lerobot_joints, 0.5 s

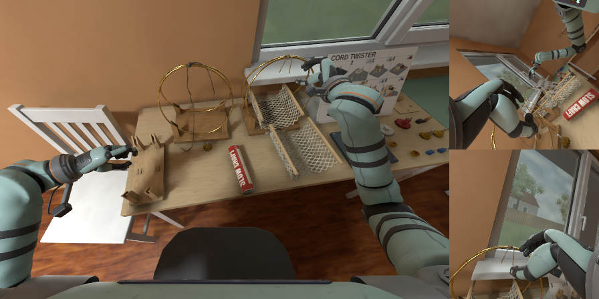R joints 30 36 -5 123 30 -72 85, 581 -234 1082, 70 38 -61, 71 -41 56, 31, tips 13 18 104, 18 61 105, 4 61 105. L joints -11 36 23 134 129 -72 -34, 334 235 999, 40 -59 -70, -29 64 -71, 15, tips 14 -20 91, 14 -59 92, 5 -36 62. Torso joints 245. Base. Head 0 50. Camera 131 0 1358, 54 0 -84, 0 -100 0
{"right_j1.pos": 30.4, "right_j2.pos": 35.5, "right_j3.pos": -4.5, "right_j4.pos": 122.6, "right_j5.pos": 29.6, "right_j6.pos": -71.7, "right_j7.pos": 84.8, "right_grip.pos": 38, "right_thumb_x.pos": 12.6, "right_thumb_y.pos": 17.8, "right_thumb_z.pos": 104.4, "right_index_x.pos": 17.9, "right_index_y.pos": 61.5, "right_index_z.pos": 105.4, "right_middle_x.pos": 3.6, "right_middle_y.pos": 61.1, "right_middle_z.pos": 105.2, "left_j1.pos": -10.7, "left_j2.pos": 36.4, "left_j3.pos": 23.4, "left_j4.pos": 134.1, "left_j5.pos": 129.1, "left_j6.pos": -72.4, "left_j7.pos": -34.5, "left_grip.pos": 19, "left_thumb_x.pos": 13.9, "left_thumb_y.pos": -19.9, "left_thumb_z.pos": 90.5, "left_index_x.pos": 14.0, "left_index_y.pos": -58.9, "left_index_z.pos": 91.6, "left_middle_x.pos": 5.2, "left_middle_y.pos": -36.4, "left_middle_z.pos": 62.4, "t1.pos": 245.4, "forward.pos": 0.0, "left.pos": 0.0, "turn_left.pos": 0.0, "pan.pos": 0.0, "tilt.pos": 50.0}

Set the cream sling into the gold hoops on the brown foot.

{"right_j1.pos": 23.7, "right_j2.pos": 27.8, "right_j3.pos": 2.3, "right_j4.pos": 129.6, "right_j5.pos": 28.7, "right_j6.pos": -91.9, "right_j7.pos": 98.7, "right_grip.pos": 39, "right_thumb_x.pos": 12.5, "right_thumb_y.pos": 17.0, "right_thumb_z.pos": 104.5, "right_index_x.pos": 17.9, "right_index_y.pos": 61.5, "right_index_z.pos": 105.4, "right_middle_x.pos": 3.8, "right_middle_y.pos": 61.5, "right_middle_z.pos": 105.1, "left_j1.pos": -10.7, "left_j2.pos": 36.4, "left_j3.pos": 23.4, "left_j4.pos": 134.1, "left_j5.pos": 129.1, "left_j6.pos": -72.4, "left_j7.pos": -34.4, "left_grip.pos": 19, "left_thumb_x.pos": 14.1, "left_thumb_y.pos": -19.6, "left_thumb_z.pos": 89.9, "left_index_x.pos": 13.8, "left_index_y.pos": -58.8, "left_index_z.pos": 91.7, "left_middle_x.pos": 5.3, "left_middle_y.pos": -36.4, "left_middle_z.pos": 62.5, "t1.pos": 244.9, "forward.pos": 0.0, "left.pos": 0.0, "turn_left.pos": 0.0, "pan.pos": 0.0, "tilt.pos": 50.0}
